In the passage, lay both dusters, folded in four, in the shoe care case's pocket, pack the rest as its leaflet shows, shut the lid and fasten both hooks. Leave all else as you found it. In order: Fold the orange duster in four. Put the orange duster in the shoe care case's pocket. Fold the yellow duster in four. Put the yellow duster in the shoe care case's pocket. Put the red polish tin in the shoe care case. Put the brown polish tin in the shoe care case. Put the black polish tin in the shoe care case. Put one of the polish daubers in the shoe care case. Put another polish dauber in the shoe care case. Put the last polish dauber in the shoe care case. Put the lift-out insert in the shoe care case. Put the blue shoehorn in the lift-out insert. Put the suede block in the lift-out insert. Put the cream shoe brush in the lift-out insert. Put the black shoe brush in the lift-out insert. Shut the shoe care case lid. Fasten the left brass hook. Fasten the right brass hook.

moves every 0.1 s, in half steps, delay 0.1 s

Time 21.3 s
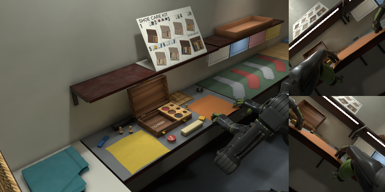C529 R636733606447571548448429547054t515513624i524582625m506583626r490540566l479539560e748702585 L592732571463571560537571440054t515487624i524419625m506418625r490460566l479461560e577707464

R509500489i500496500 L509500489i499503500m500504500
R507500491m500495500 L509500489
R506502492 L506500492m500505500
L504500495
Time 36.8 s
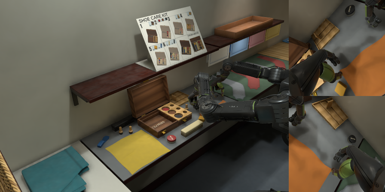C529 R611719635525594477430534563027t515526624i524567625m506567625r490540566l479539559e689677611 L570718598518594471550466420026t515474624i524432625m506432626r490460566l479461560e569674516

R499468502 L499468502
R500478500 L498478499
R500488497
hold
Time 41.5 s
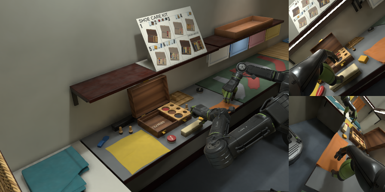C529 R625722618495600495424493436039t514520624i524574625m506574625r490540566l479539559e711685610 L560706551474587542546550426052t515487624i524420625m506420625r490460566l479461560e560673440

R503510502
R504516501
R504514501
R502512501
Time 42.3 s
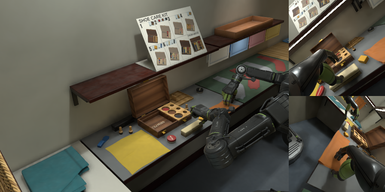C529 R625726619495600495424493436039t514520624i524574625m506574625r490540566l479539559e711687609 L560706551474587542546550426052t515487624i524420625m506420625r490460566l479461560e560673440

Rt501499500 L502498501
Rt501499501
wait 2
R501502498t500504500i500496500m500495500
R500502497
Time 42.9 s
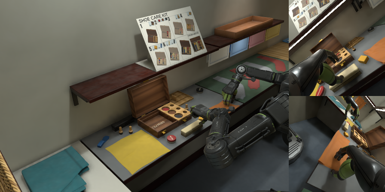C529 R625726619495600496424493436039t515520624i524574625m506574625r490540566l479539559e711687609 L560706551474587542546550426052t515487624i524420625m506420625r490460566l479461560e560673440

R498502496t500505500i500496500m500495500
R496502492i500496500m500495500
R496502492m500496500
R495502493t500506499i500496500m500495500
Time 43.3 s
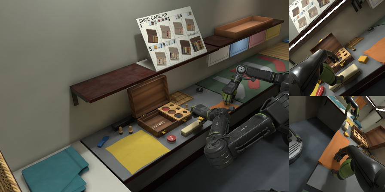C529 R625726619495600496423494436032t515521625i524568625m506567625r490540566l479539559e710687609 L560706552474587542545550426052t515487624i524420625m506420625r490460566l479461560e559673440

R495502493t500507499i500496500m500495500
R495502493i500496500m500495500
R496502492t500505500i500496500m500495500
R496500492t500505500i500496500m500495500
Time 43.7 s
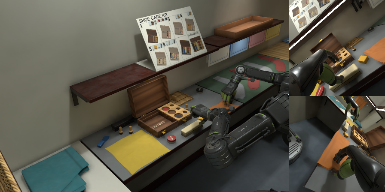C529 R623726618495600496423494436023t515524624i524564625m506561625r490540566l479539559e710687609 L560706552474587542546550426052t515487624i524420625m506420625r490460566l479461560e560673440

R497500495t500505500i500496500m500495500
R495502493t501507500i500496500m500495500
R495502493t500507500i500496500m500495500
R496502492t500508499i500496500m500495500
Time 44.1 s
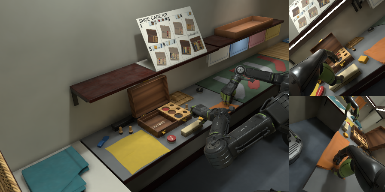C529 R622726617495600496423494436015t515526625i524559625m506554625r490540566l479539559e709687609 L560706551474587542545550426052t515487624i524420625m506420625r490460566l479461560e560673440

R498502493t500509499i500496500m500495500 L501498498
R498502493t501508499i500496500m500495500
Rt500507500i500495500m500496500
Rt500506500i500495500
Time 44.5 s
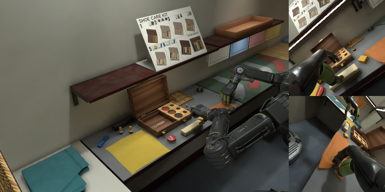C529 R621726616495600496424493436003t515533625i524554625m506549626r490540566l479539559e708688609 L560706551474587542546550426052t515487624i524420625m506420625r490460566l479461560e560673440

Rt500508500i500495500
Rt500505499
Rt501512496i498496498m499495497r500500499
Rt502519494i497493498m499492496r500500497l500500497
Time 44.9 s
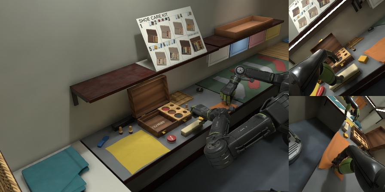C529 R622726616495600496424493436000t515535626i524548625m507548626r490540566l479539559e708687609 L560706551474587542545550426052t515487624i524420625m506420625r490460566l479461560e560673440

R501502498t502524492i497492497m499490495l501500497
Rr500500497
Rr500500497l501501498
Rl500500498
Rr500500497l500500498
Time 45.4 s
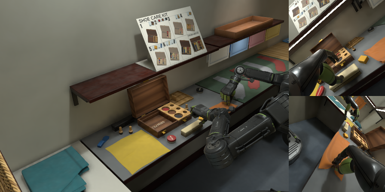C529 R622726616495600496423493436000t515536626i523548625m508548626r490540562l479540555e708687609 L560706551474587542546550426052t515487624i524420625m506420625r490460566l479461560e560673440

R500498497l500500498
R500494497r500501497l500501498
R498488496l500501498e501490506
R498484493r500501498l500501498
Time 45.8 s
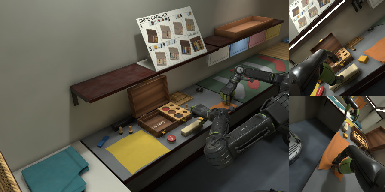C529 R621725616495600495424493436000t515536626i523549625m508548626r490541559l479540553e708687609 L560706551474587542546550426052t515487624i524420625m506420625r490460566l479461560e560673440

R497482495r500501498
R498480496l500501499
R497480495r499501499
R497480495r499501499
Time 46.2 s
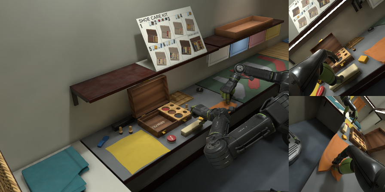C529 R620722615495600495424493436000t515536626i523549625m508548626r490542556l478541551e708685610 L560706551474587542546550426052t515487624i524420625m506420625r490460566l479461560e560673440

R493480492
R492480491501500498500
R492480491r500501500
R492478491501500498500
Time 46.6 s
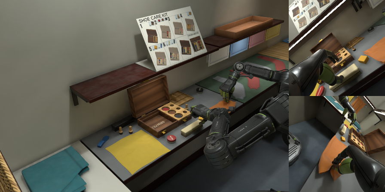C529 R618718613496600496423494436000t515536626i523549625m508548626r490542556l478542551e706684611 L560706551474587542546550426052t515487624i524420625m506420625r490460566l479461560e560673440

R492480488502500497500
R492482488
R493484492
R498490496
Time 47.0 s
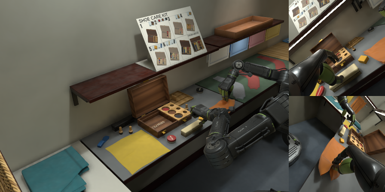C529 R616714611497600497423496436000t515537626i523549625m508548626r490543556l478542551e704682611 L560706551474587542546550426052t515487624i524420625m506420625r490460566l479461560e560673440

hold
R501498498
hold
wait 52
R498494496504500498500
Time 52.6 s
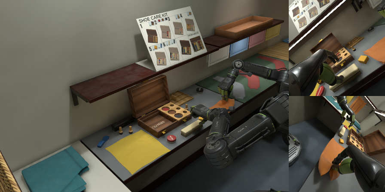C529 R616713611497600497423496436000t515537626i523549625m508548626r490543556l478542551e703682612 L560706551474587542546550426052t515487624i524420625m506420625r490460566l479461560e560673440

R493492492507500495500
R487488487506500492500
R483484483509500489500
R481484479512500489500
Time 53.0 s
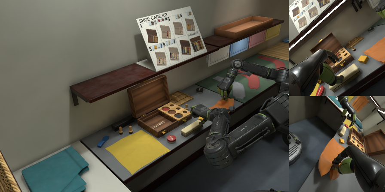C529 R614712610501600500423501436000t515537626i523549625m508548626r490543556l478542551e700681612 L560706551474587542546550426052t515487624i524420625m506420625r490460566l479461560e560673440

R479482478513500487500
R478484477511500486500
R476486478511500486500
R476492478514500486500
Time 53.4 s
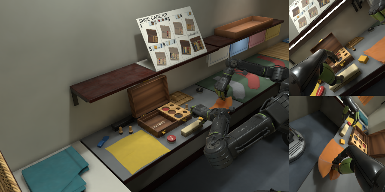C529 R609709605511599509424514436000t515537626i523549625m508548626r490543556l478542551e691676612 L560706551474587542546550426052t515487624i524420625m506420625r490460566l479461560e560673440

R475494477515500484500
R476496476515500484500
R478498477515500484500
R478502480515500484500
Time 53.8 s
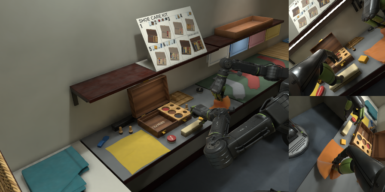C529 R603708601523595519427530439000t515537626i523549625m508548626r490543556l478542551e680672609 L560706551474587542546550426052t515487624i524420625m506420625r490460566l479461560e560673440

R479504481515500484500
R483506483514500483500
R484506485515500484500
R487508484515500484500
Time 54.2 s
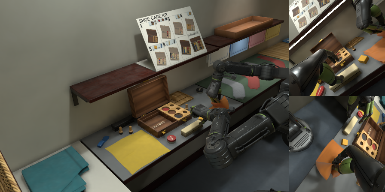C529 R599709597536589529432546443000t515537626i523549625m508548626r490543556l478542551e669668605 L560706551474587542546550426052t515487624i524420625m506420625r490460566l479461560e560673440

R486510486515500484500m497490494
R486510486515500484500
R486510486515500484500e455472467
R487512484514500483500e455466464
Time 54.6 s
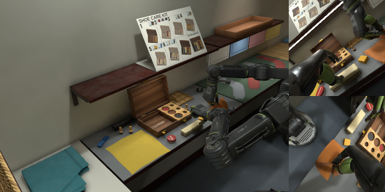C529 R596711594547579539439561449000t515537626i523549625m508548626r490543556l478542551e659665598 L560706551474587542546550426052t515487624i524420625m506420625r490460566l479461560e560673440

R486514486515500484500e455474457
R486518486514500486500e455482451
R486520486513500487500
R484522488513500487500
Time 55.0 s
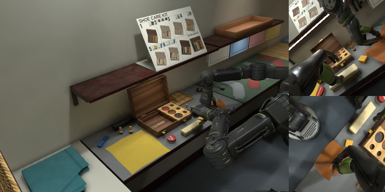C529 R592714591556568547448573456000t515537626i523549625m508548626r490543556l478542551e650659589 L559706551474587542546550426052t515487624i524420625m506420625r490460566l479461560e560673440

R486522486512500489500
R490516490509500492500
R495510493504500495500
R500504497501500498500
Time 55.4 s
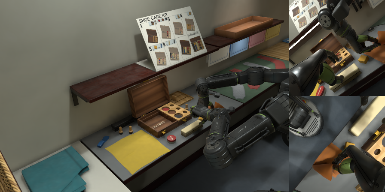C529 R589719589562558552455581463000t515537626i523549625m508548626r490543556l478542551e641660576 L559707551474587542546550426052t515487624i524420625m506420625r490460566l479461560e560673440

hold
hold
hold
hold
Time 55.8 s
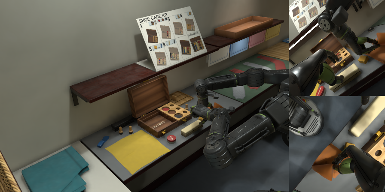C529 R589720589563557552456582463000t515537626i523549625m508548626r490543556l478542551e640660573 L560706551474587542546550426052t515487624i524420625m506420625r490460566l479461560e560673440

hold
R504496498
R506496499
hold
hold
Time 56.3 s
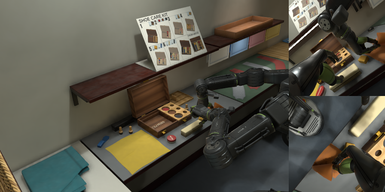C529 R589719589563557552456582463000t515537626i523549625m508548626r490543556l478542551e641660574 L560706551474587542546550426052t515487624i524420625m506420625r490460566l479461560e560673440

R504498498
hold
R504496501499500502500
R507490503496500505500
R511482506491500511500
